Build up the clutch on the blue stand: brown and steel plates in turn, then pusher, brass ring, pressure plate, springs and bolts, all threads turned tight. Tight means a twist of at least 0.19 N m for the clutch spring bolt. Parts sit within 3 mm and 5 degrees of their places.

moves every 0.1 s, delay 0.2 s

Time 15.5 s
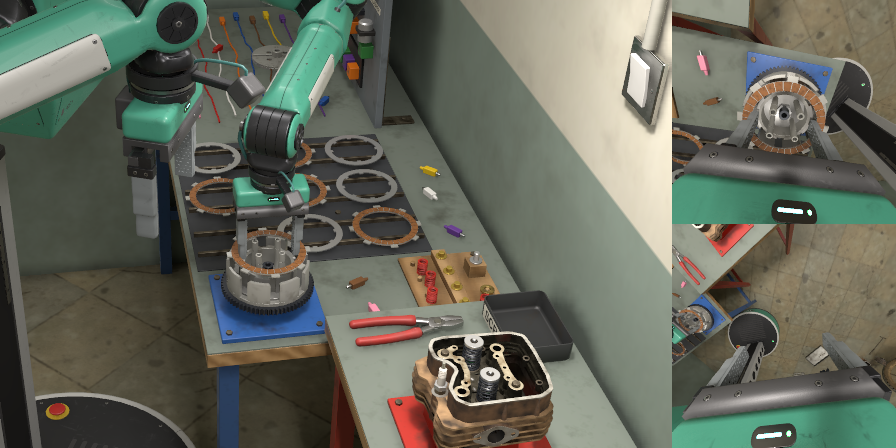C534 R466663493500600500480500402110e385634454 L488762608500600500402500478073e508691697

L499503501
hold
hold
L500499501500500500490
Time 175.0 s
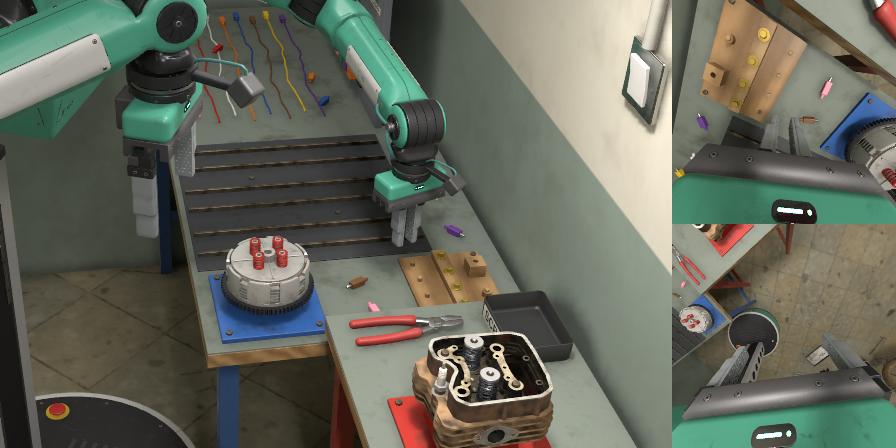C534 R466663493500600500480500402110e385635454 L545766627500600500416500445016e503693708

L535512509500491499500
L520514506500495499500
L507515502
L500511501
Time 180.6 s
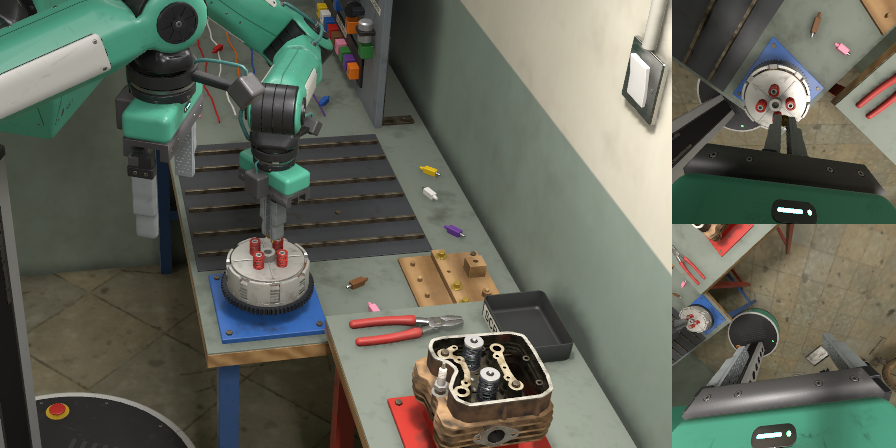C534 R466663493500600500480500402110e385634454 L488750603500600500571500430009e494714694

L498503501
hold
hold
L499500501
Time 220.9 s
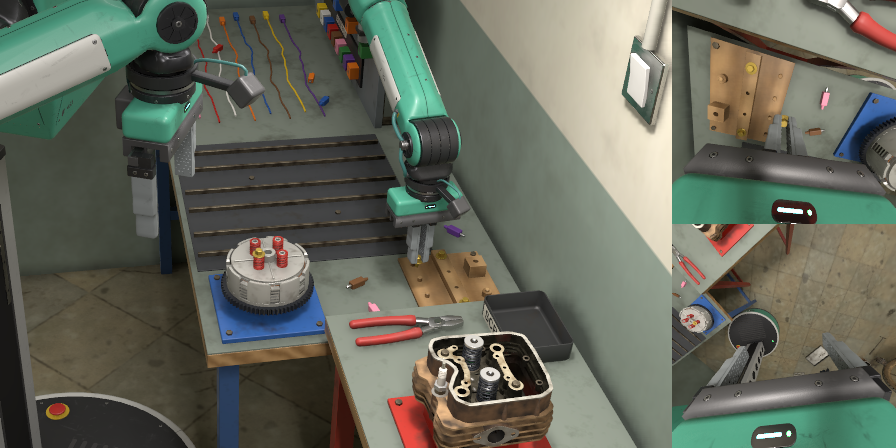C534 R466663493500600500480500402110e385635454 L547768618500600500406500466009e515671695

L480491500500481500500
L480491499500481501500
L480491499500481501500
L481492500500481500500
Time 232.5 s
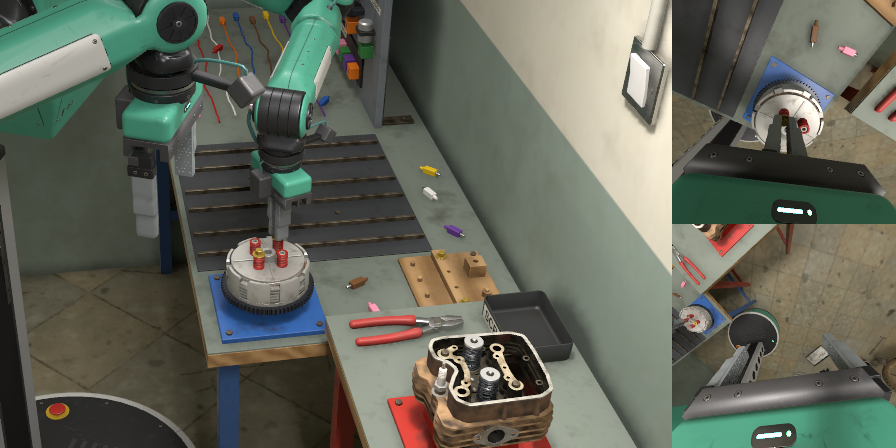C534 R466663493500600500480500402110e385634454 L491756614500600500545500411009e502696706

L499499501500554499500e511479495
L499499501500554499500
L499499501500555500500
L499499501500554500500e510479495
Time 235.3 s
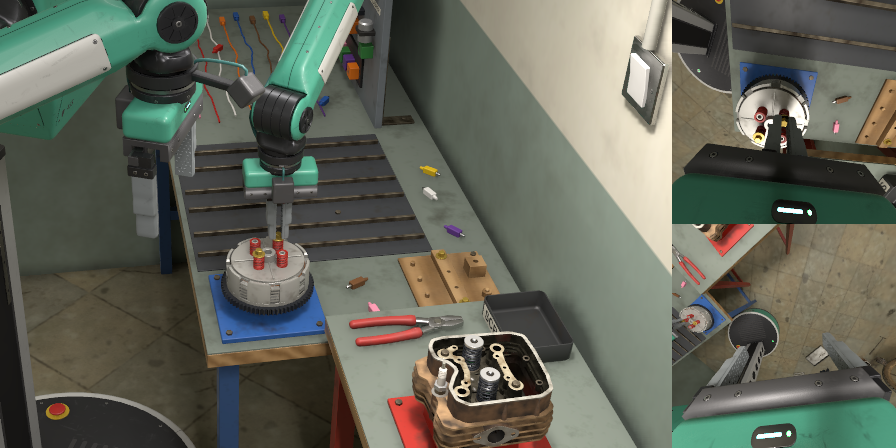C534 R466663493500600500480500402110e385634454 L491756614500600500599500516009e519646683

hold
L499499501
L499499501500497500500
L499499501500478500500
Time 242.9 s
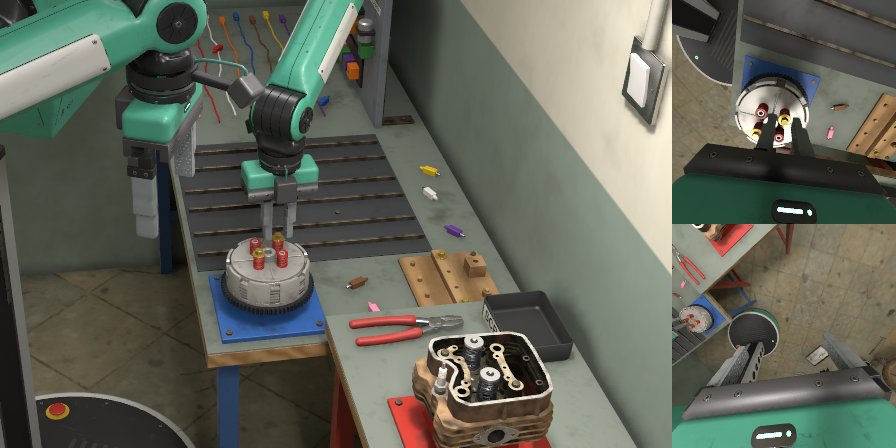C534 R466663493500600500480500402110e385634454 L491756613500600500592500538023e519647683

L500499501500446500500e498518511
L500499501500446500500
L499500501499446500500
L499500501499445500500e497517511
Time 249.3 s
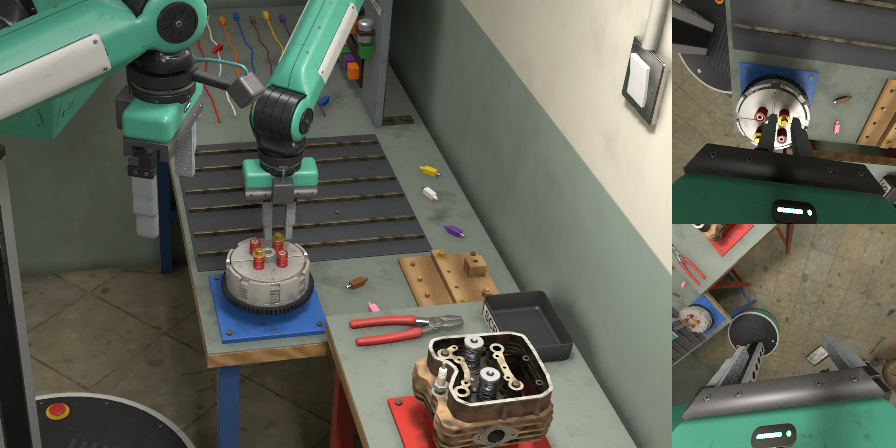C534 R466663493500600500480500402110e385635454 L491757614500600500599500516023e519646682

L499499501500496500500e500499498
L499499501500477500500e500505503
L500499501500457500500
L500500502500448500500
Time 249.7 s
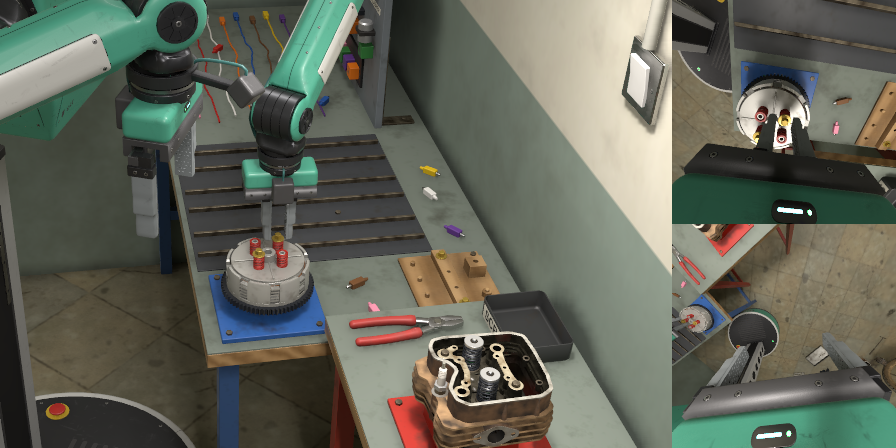C534 R466663493500600500480500402110e385635454 L491757613500600500597500523023e519646682

L500500502500446500500
L499500501500446500500
L499499501499446500500e498515512
L499499501499446500500
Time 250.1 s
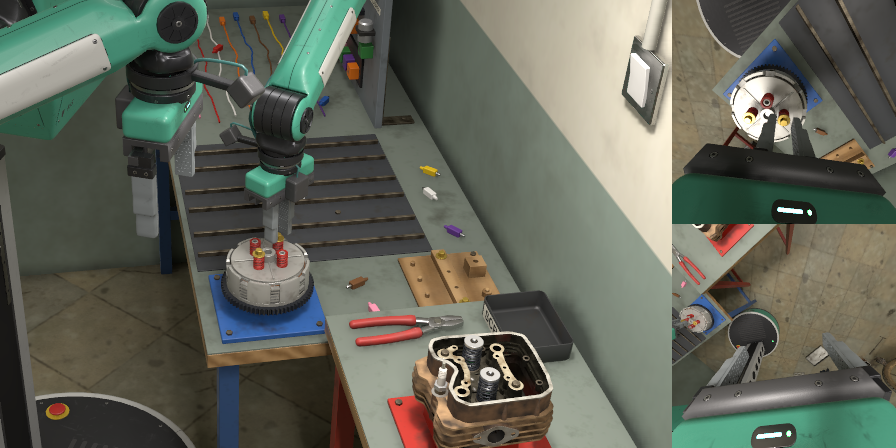C534 R466663493500600500480500402110e385634454 L491757614500600500555500584023e519652687

L499499501500446500500
L499500501500446501500
L499500501500445501500
L499500502500446500500e496517509
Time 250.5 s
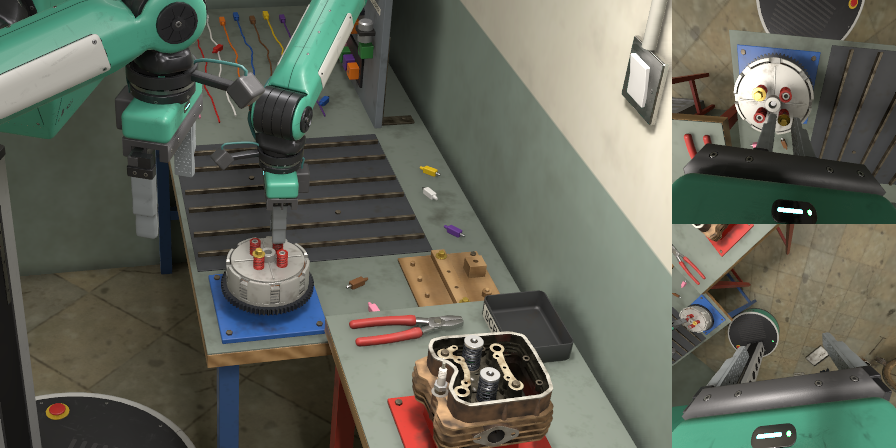C534 R466663493500600500480500402110e385634454 L491756613500600500478500597023e517660692

L499499501500446500500
L500499501500446500500
L500500501500446500500
L499500501500446500500e495516507
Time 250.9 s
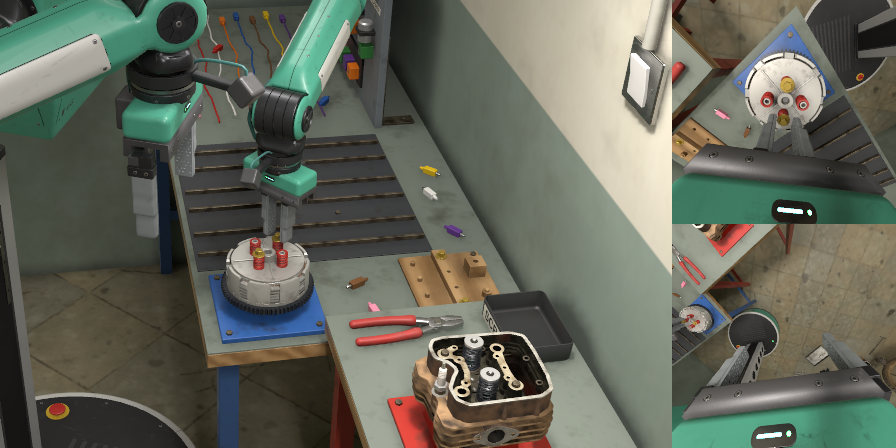C534 R466663493500600500480500402110e385634454 L491756614500600500414500551023e515668696

L499499501500446500500
L499499501500446500500
L499500501499446500500
L499500501500446500500e493518506
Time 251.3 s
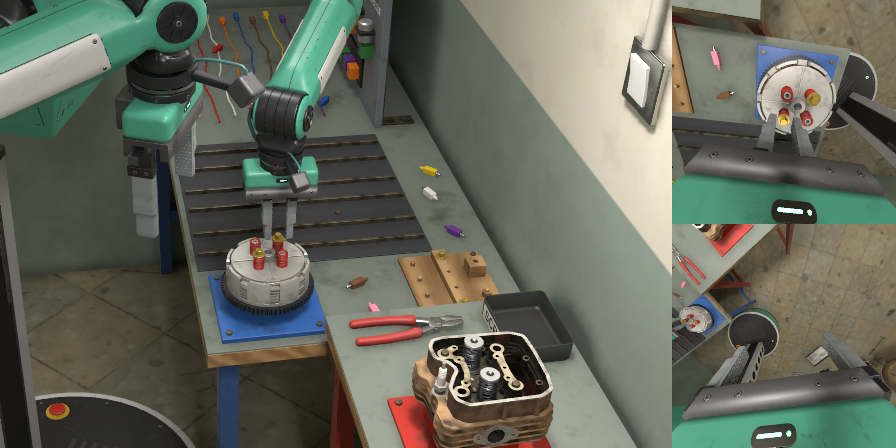C534 R466663493500600500480500402110e385634454 L491756614500600500404500474023e513675700

L499499501500445500500
L500499501500446500500
L500500501500446500500e491518505
L499500501500446500500
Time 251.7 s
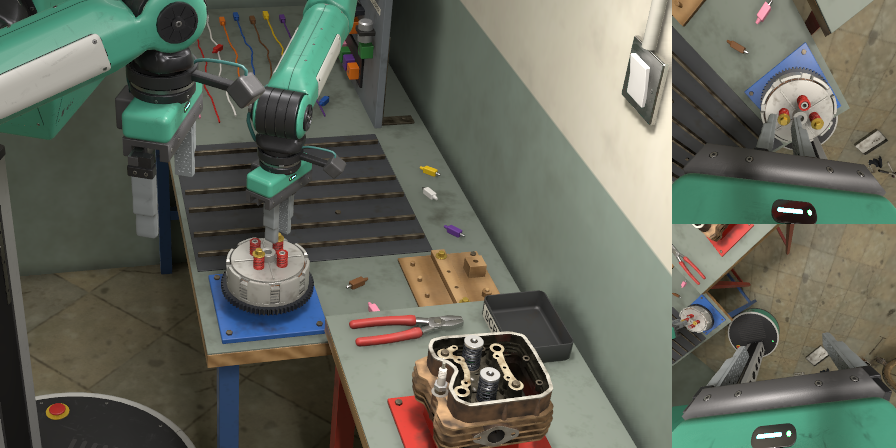C534 R466663493500600500480500402110e385634454 L491756614500600500453500412023e509684703

L499499501500446500500
L499499501500445501500e490518504
L499499501499449501494
L500500501500468500500
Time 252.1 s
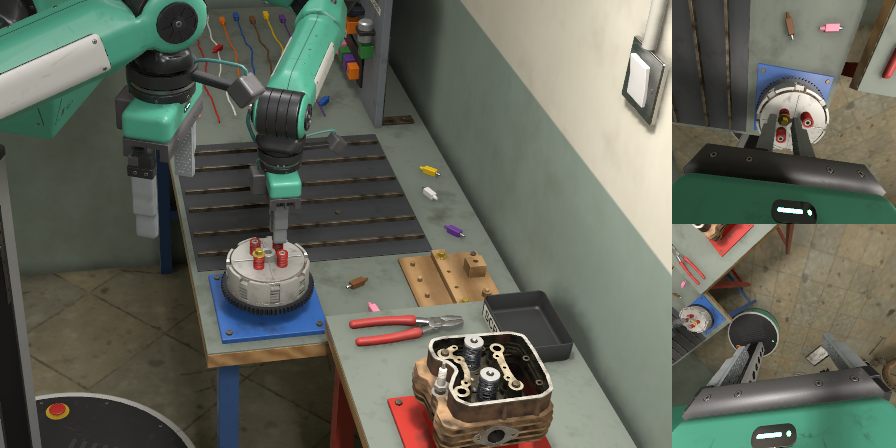C534 R466663493500600500480500402110e385634454 L491757614500600500530500405023e505692705

L500501501500489500500
hold
L499500501
L499500501500500499483
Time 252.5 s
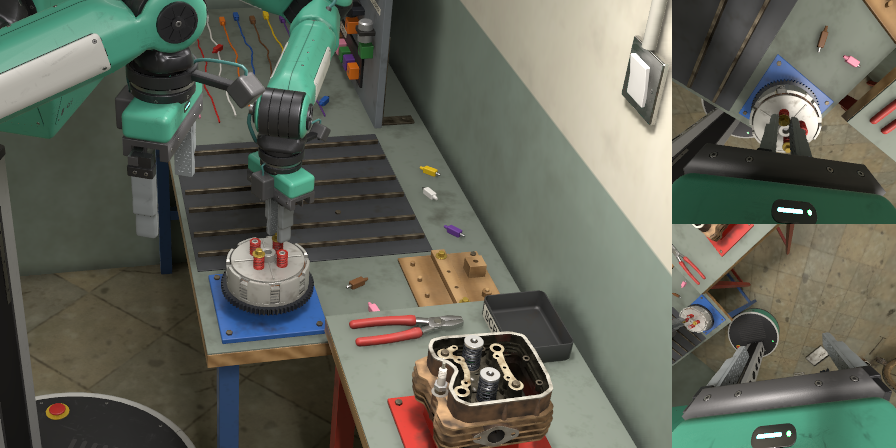C534 R466663493500600500480500402110e385634454 L491757614500600500564500423017e502697706

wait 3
L499501501
L499506501
L499511501500504500500
L499513501500523500500
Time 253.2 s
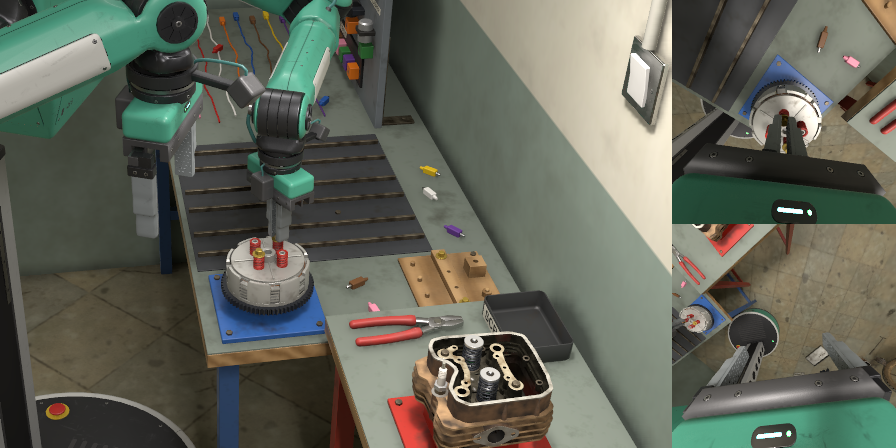C534 R466663493500600500480500402110e385634454 L491757614500600500564499423009e502697706

L499512501500543500500e508488496
L499511501500552500500e511483495
L499511501500554500500
L499511501500555500500
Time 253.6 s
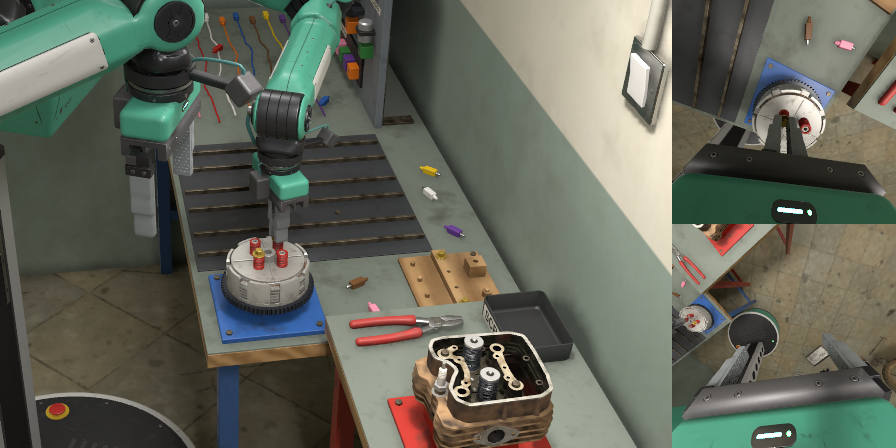C534 R465663493500600500480500402110e385634454 L491757614501600500537499407009e504693705

L499511501500555500500
L499511501500555500500e508485493
L499511501500556499500e509483493
L499511501499556499500e508483492
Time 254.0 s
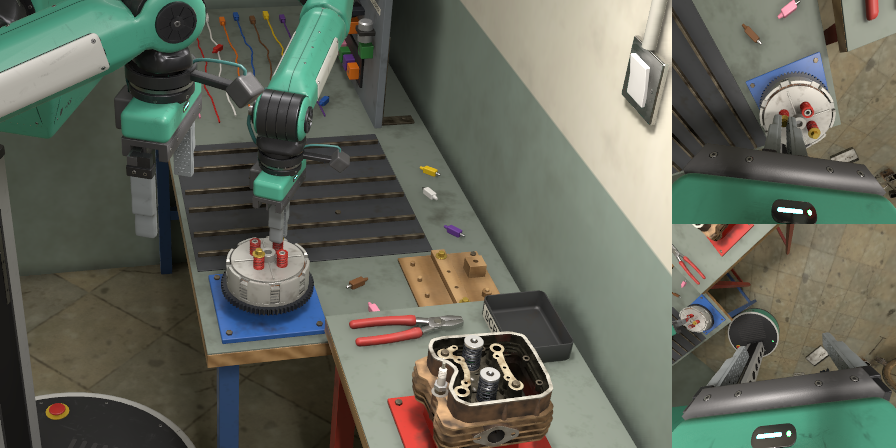C534 R465663493500600500480500402110e385634454 L491757614500600500459500409009e508685703

L499511501500555500500
L499511502500555500500
L499511502500555500500
L499511502500555500500e506485490
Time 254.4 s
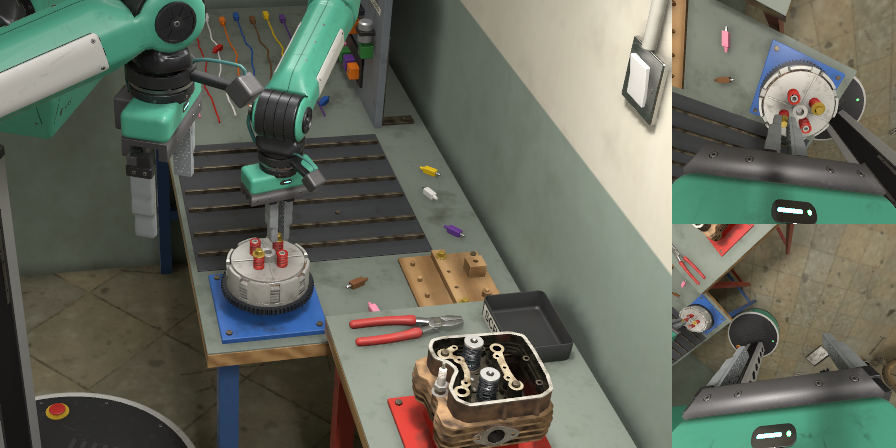C534 R465663493500600500480500402110e385634454 L491757613501600500406501467009e513676700

L499511502500555500500e506484488
L499511501500556500500e505487489
L499511502500556500500e504488487
L499511502500557499500e504487485
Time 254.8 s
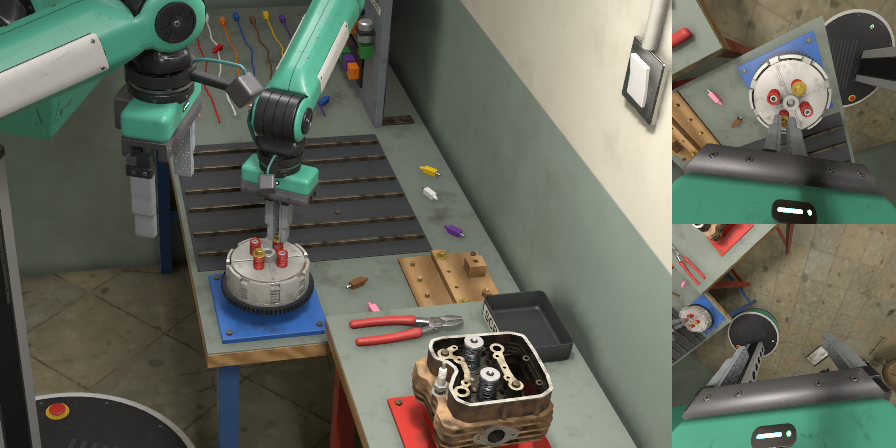C534 R465663493500600500480500402110e385634454 L491757613500600500410500544009e515668696

L499511502500557499500e504487487
L500511502500556500500e503488485
L501511502500556500500e503487485
L502511501500555500500e503486484
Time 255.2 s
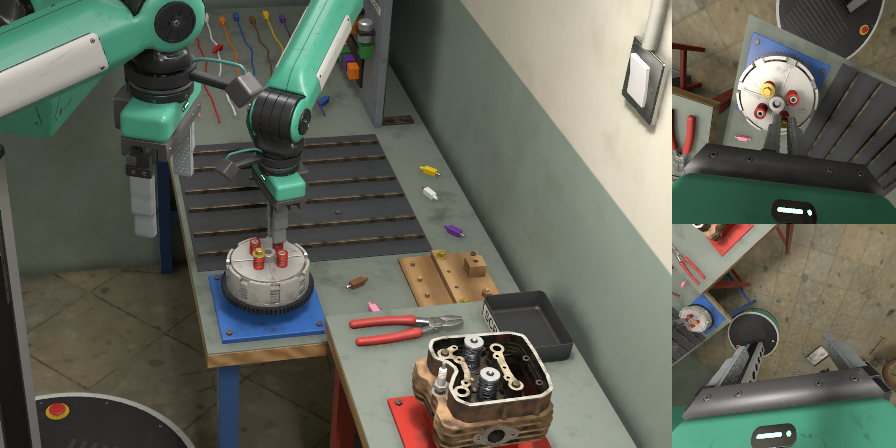C534 R465663493500600500480500402110e385634454 L491757613501600500470500595010e517660691

L502511501499555500500e502488486
L502511500499557500500e501497492
L501511500499557500500e500505496
L501511499499556500500e501499492
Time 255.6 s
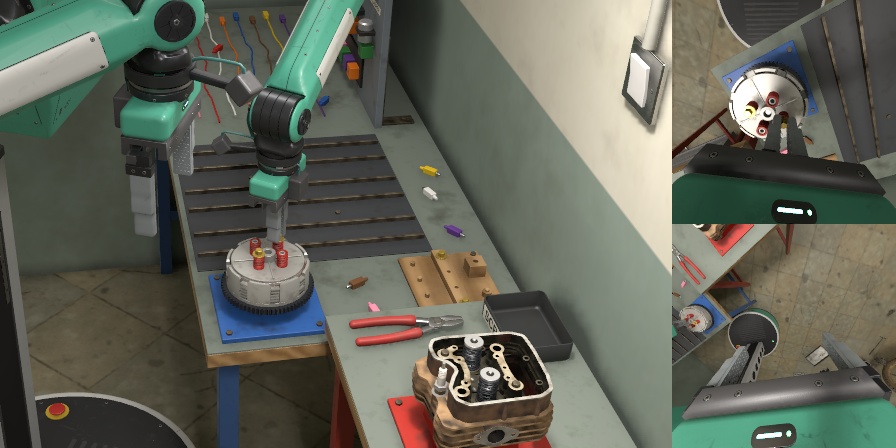C534 R465663493500600500480500402110e385634454 L491757614500600500547500588010e519651686

L500511499499552500500
L500511499499533500500
L499511499499514500500
hold
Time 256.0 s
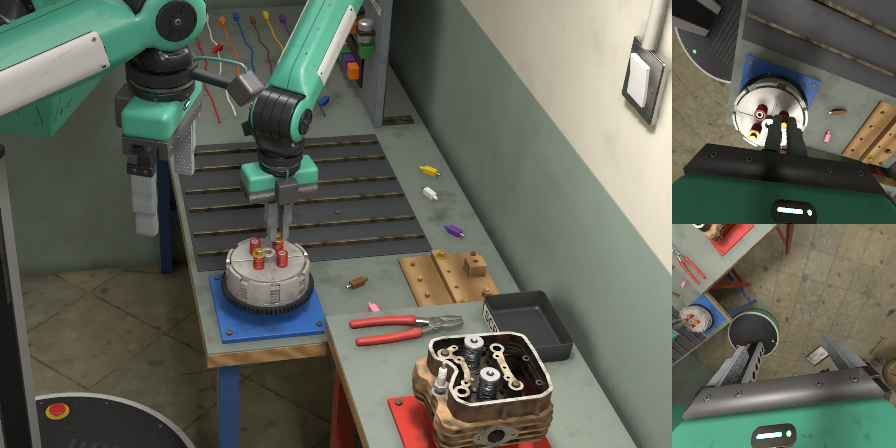C534 R465663493500600500480500402110e385634454 L491757614500600500596500529009e519648683

hold
L499505499499501500515
L499499500
L499493500
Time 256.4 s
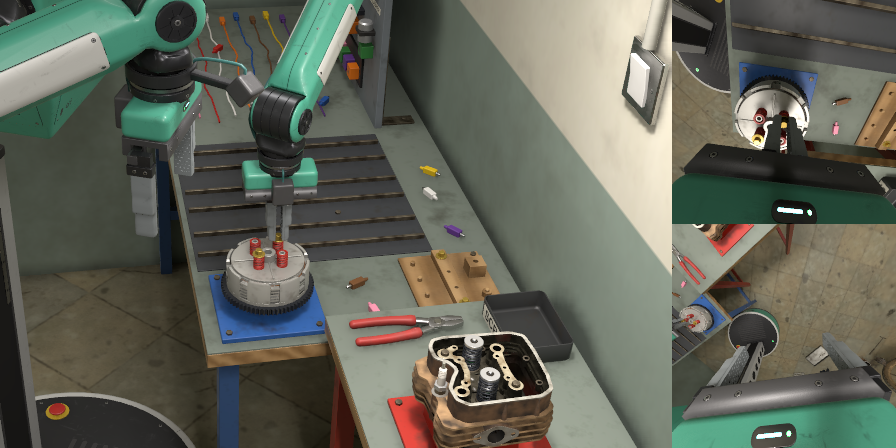C534 R465663493500600500480500402110e385634454 L491757614500600500598499518009e519647682

L498486501
L498485502
L499488502500497500500
L500493501500478500500
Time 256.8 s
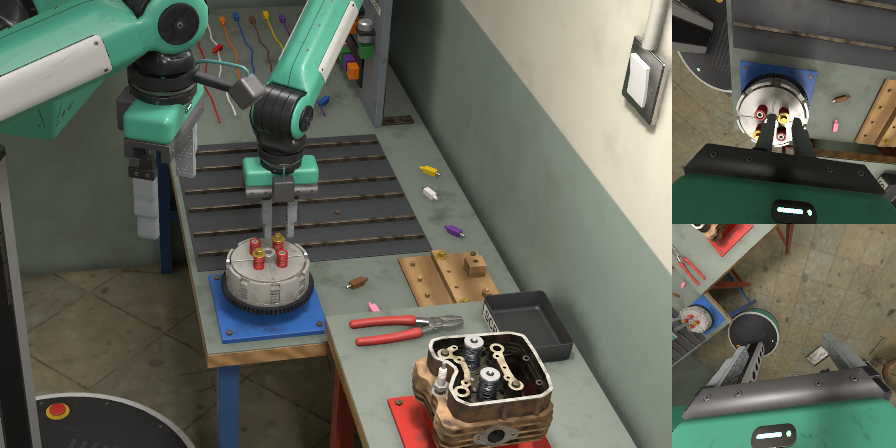C534 R466663493500600500480500402110e385634454 L491755613500600500599500517024e519645683

L500498500500458501500e500509507
L499500501500449501500
L499500501500447500500
L499500502500447500500
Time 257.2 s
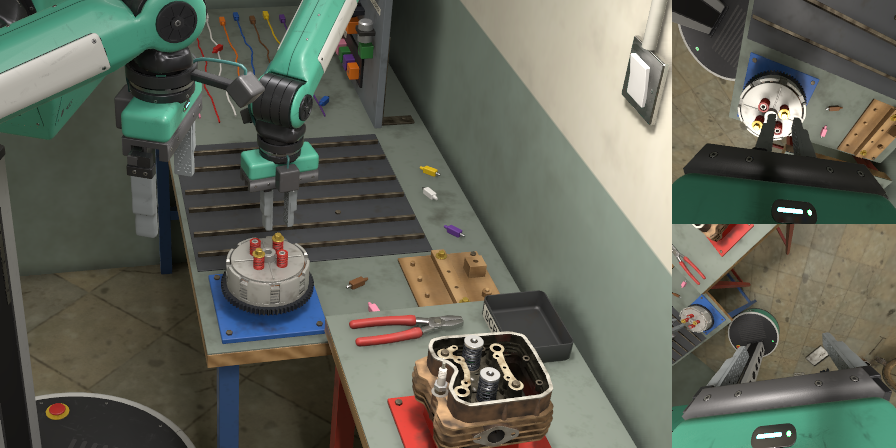C534 R466663493500600500480500402110e385634454 L491752614500600500588500547024e519645686

L499499501500447500500
L499500501500447500500e499515510
L501500501500449500500
L506502503499466500500
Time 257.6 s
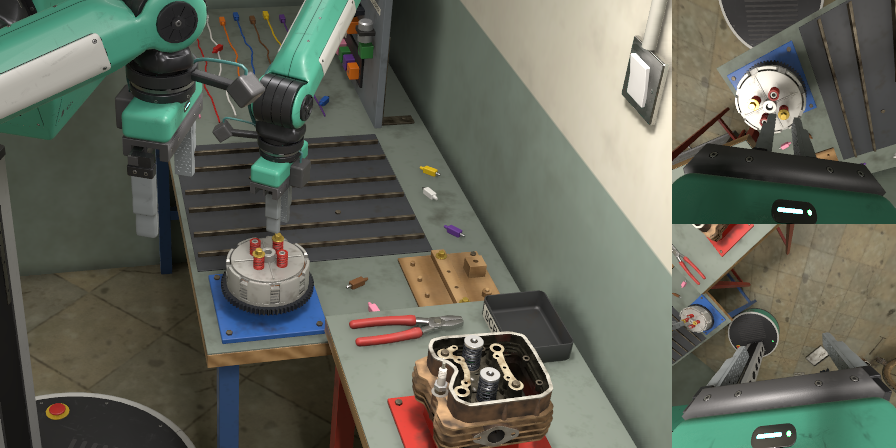C534 R466663493500600500480500402110e385634454 L491751614500600500529500596024e518652690

L513504507499482500500
L525506511500487500500
L534508514500485500492
L539510516500483500500e496501517
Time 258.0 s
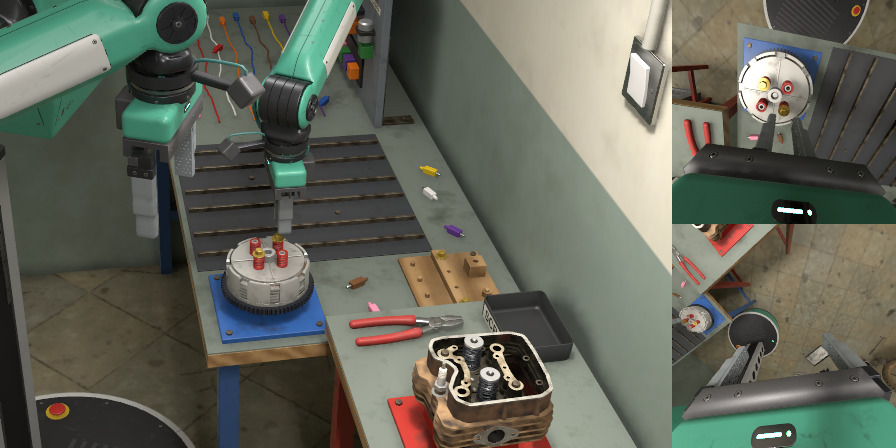C534 R466663493500600500480500402110e385634454 L494752615500600500477500597024e517656695

L540511516500482500500
L539510516500483500500
L539510516499483500500
L539510516499482500500
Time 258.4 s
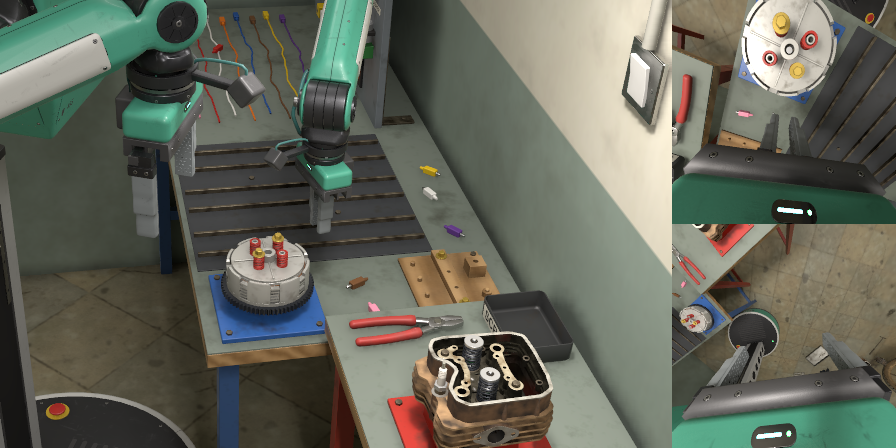C534 R466663493500600500480500402110e385634454 L510757621500600500454500589016e515657702

L540510516500482499500
L540510516500482499500
L539510516500483500500
L540510516500482500500e500506498
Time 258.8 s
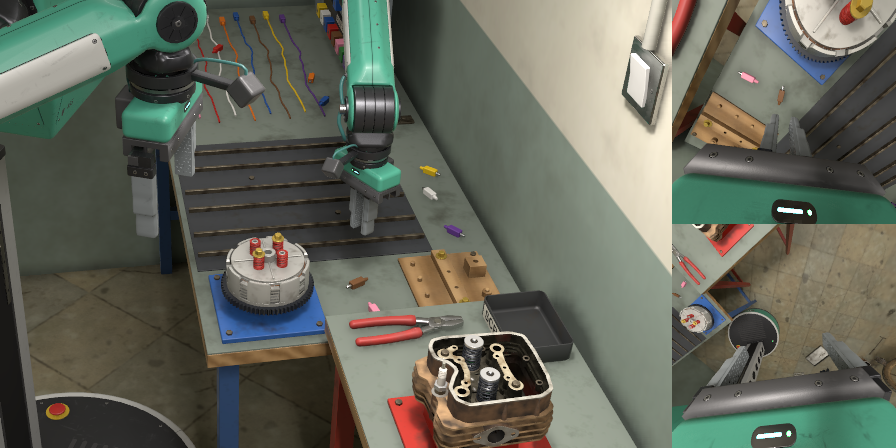C534 R466663493500600500480500402110e385634454 L527761628500600500432500574016e513660708

L540510515500482499500
L540510516500482499500
L538510516500483500500
L534509514499485500500
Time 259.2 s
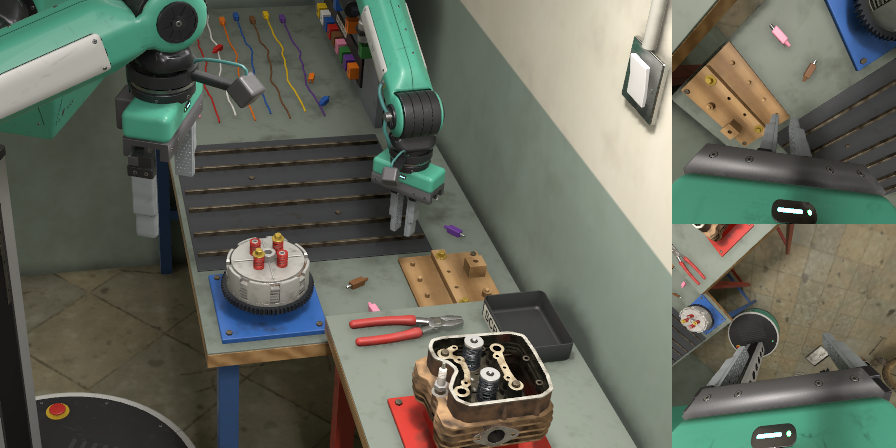C534 R466663493500600500480500402110e385635454 L544766635500600500415500553016e513663708

L528511512500487499500
L518513507500492499500
L506514503
L500510502
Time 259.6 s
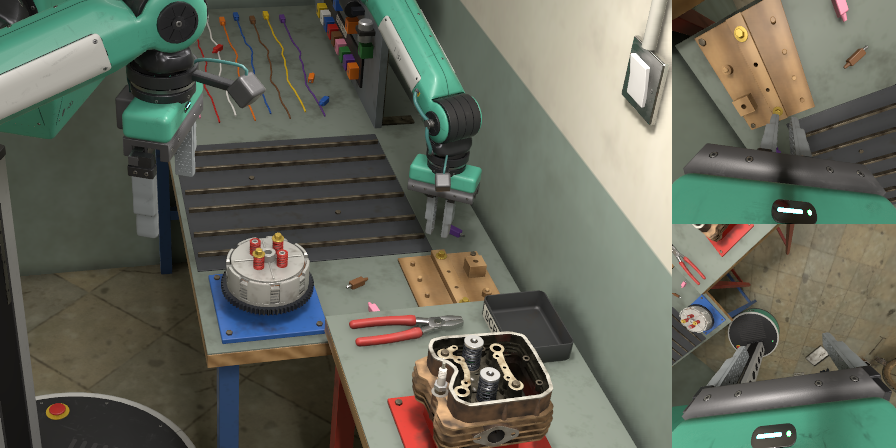C534 R466663493500600500480500402110e385635454 L559771641500600500405500532016e513667706

L499504501
L499501501
hold
hold
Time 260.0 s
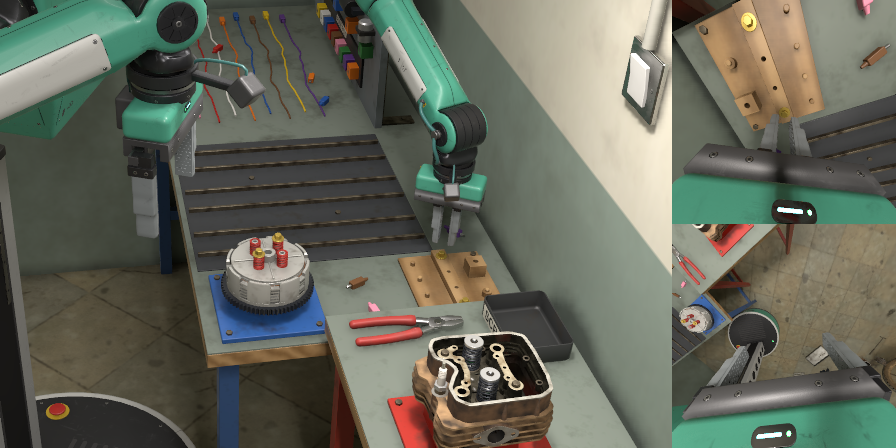C534 R466663493500600500480500402110e385635454 L561775642500600500405500530016e513670704

hold
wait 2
L499506500500499500500
L499513500
L498516500
